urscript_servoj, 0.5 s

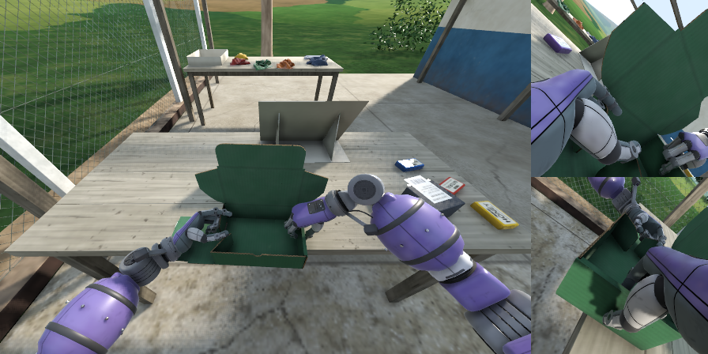R joints 55 39 -33 105 82 -77 -54, 435 -97 823, 2 13 -99, -1 99 13, 11, tips 19 29 126, 18 57 121, 6 54 71, -10 43 54. L joints 23 34 -15 94 138 -40 -25, 451 113 849, 1 -100 -3, -99 -1 -11, 27, tips 22 -20 124, 17 -81 126, 6 -43 72, -10 -41 65. Torso joints 405. Base. Head 0 43. Camera 176 0 1291, 73 0 -68, 0 -100 0
servoj([0.9556, 0.6729, -0.5766, 1.8280, 1.4322, -1.3376, -0.9501]) # right
rq_move(226) # right
set_thumb([0.019, 0.029, 0.126]) # right
set_index([0.018, 0.057, 0.121]) # right
set_middle([0.006, 0.054, 0.071]) # right
set_ring([-0.010, 0.043, 0.054]) # right
servoj([0.3993, 0.5989, -0.2566, 1.6383, 2.4051, -0.6963, -0.4308]) # left
rq_move(183) # left
set_thumb([0.022, -0.020, 0.124]) # left
set_index([0.017, -0.081, 0.126]) # left
set_middle([0.006, -0.043, 0.072]) # left
set_ring([-0.010, -0.041, 0.065]) # left
set_torso([0.405])
set_base([0.000, 0.000, 0.0000])
set_head([-0.0012, 0.7506])

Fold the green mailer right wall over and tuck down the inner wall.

servoj([0.9532, 0.6628, -0.5850, 1.7998, 1.4325, -1.3401, -0.9572]) # right
rq_move(236) # right
set_thumb([0.018, 0.032, 0.124]) # right
set_index([0.018, 0.053, 0.121]) # right
set_ring([-0.010, 0.042, 0.057]) # right
servoj([0.4036, 0.5970, -0.2601, 1.6217, 2.4035, -0.7058, -0.4340]) # left
rq_move(161) # left
set_thumb([0.015, -0.012, 0.124]) # left
set_index([0.015, -0.081, 0.126]) # left
set_middle([0.006, -0.044, 0.072]) # left
